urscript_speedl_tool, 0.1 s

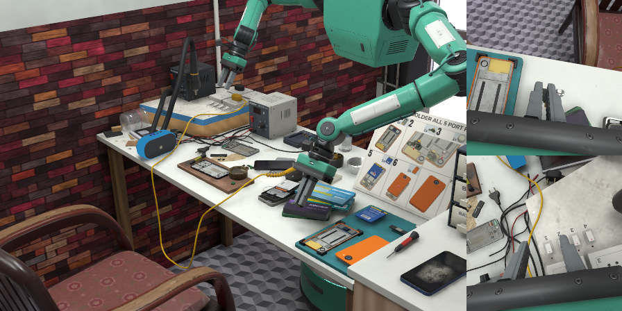R -64 684 2251, -43 86 -26, -51 1 86, 45. L 156 778 1443, -44 82 -36, -63 0 78, 7. Base. Camera 872, -2 40 92, 100 4 0

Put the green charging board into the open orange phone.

speedl(in_tool([0.000, 0.000, 0.000, 0.00, 0.00, 0.00]), a=5) # right
rq_move(150) # right
speedl(in_tool([0.011, -0.225, 0.010, 0.00, 0.00, 0.00]), a=5) # left
rq_move(241) # left
set_base([0.000, 0.000, 0.00])
